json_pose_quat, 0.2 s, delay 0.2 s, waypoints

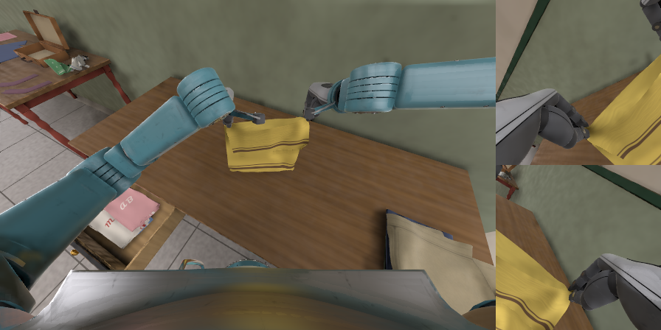R 525 -180 1082, 23 1 -97, 97 5 23, 0, tips 14 41 124, 22 49 125, 5 42 123. L 504 55 1081, 23 1 -97, -97 -5 -23, 0, tips 16 -37 124, 21 -48 125, 5 -44 122. Base. Head 0 55. Camera 125 0 1399, 57 0 -82, 0 -100 0
{"right": {"position": [0.525, -0.180, 1.082], "rotation": [0.083, 0.686, 0.718, 0.083], "gripper": 0.000, "thumb": [0.014, 0.041, 0.124], "index": [0.022, 0.049, 0.125], "middle": [0.005, 0.042, 0.123]}, "left": {"position": [0.504, 0.055, 1.081], "rotation": [0.084, -0.721, 0.683, -0.081], "gripper": 0.000, "thumb": [0.016, -0.037, 0.124], "index": [0.021, -0.048, 0.125], "middle": [0.005, -0.044, 0.122]}, "base": [0.000, 0.000, 0.000], "head": [-0.001, 0.960]}

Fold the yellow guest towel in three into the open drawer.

{"right": {"position": [0.522, -0.148, 1.103], "rotation": [0.103, 0.693, 0.706, 0.106], "thumb": [0.020, 0.076, 0.104], "index": [0.018, 0.025, 0.112], "middle": [0.005, 0.036, 0.118]}, "left": {"position": [0.510, 0.088, 1.102], "rotation": [0.104, -0.709, 0.689, -0.104], "thumb": [0.021, -0.073, 0.105], "index": [0.018, -0.023, 0.111], "middle": [0.005, -0.037, 0.118]}, "head": [-0.001, 0.955]}
